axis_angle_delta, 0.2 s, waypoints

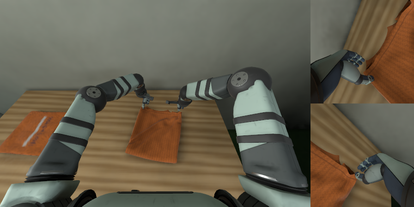R 571 -158 63, -15 4 -99, 95 -28 -16, 10, tips 13 30 102, 18 51 104, 4 55 104, -11 56 102. L 602 66 65, -32 12 -94, -87 34 35, 48, tips 12 -9 104, 18 -70 105, 3 -70 105, -11 -70 102. Base. Head 0 52. Camera 132 0 688, 61 0 -79, 0 -100 0

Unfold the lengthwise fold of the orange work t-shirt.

right position: 0.3 0.3 0.0; rotation: 0.00 -0.05 1.00 8.5; gripper: 2.0; thumb: -0.1 -0.8 0.1; index: 0.0 0.5 0.1; middle: 0.0 0.1 0.1; ring: 0.0 0.0 0.0
left position: 0.0 0.0 0.0; thumb: 0.0 0.1 0.0; index: 0.0 0.0 0.0; middle: 0.0 0.0 0.0; ring: 0.0 0.0 0.0
base: 0.0 0.0 0.0
head: 0.1 0.1
